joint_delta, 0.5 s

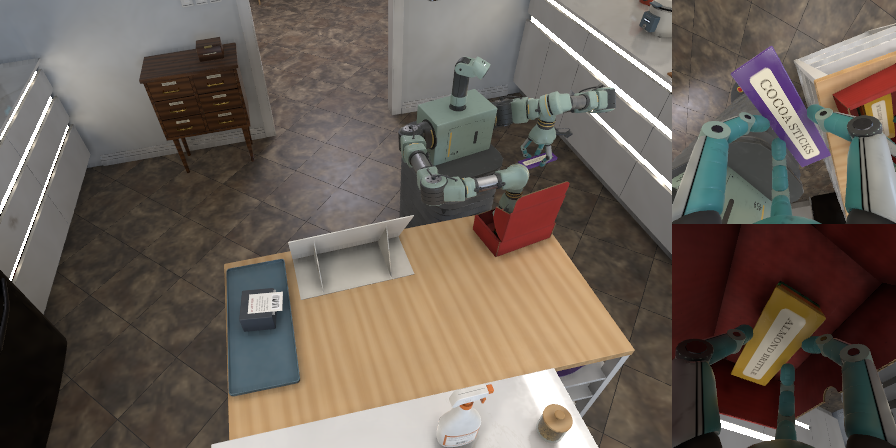R joints 98 19 -87 97 -114 105 46, 479 -10 48, 0 13 -99, -100 0 0, 53, tips 0 -47 147, 22 19 145, -21 18 144. L joints 116 45 -77 128 -101 128 44, 321 186 175, 0 0 -100, 100 1 0, 42, tips 0 38 147, 17 -17 143, -17 -17 143. Torso joints 245. Base. Camera 1441 -966 1370, -67 19 -72, 35 93 -8

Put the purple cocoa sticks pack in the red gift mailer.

R500502500501500500500508t500495500i504502500m496503500 L500500500500500500500485t500475491i490513494m510513494 B500500500
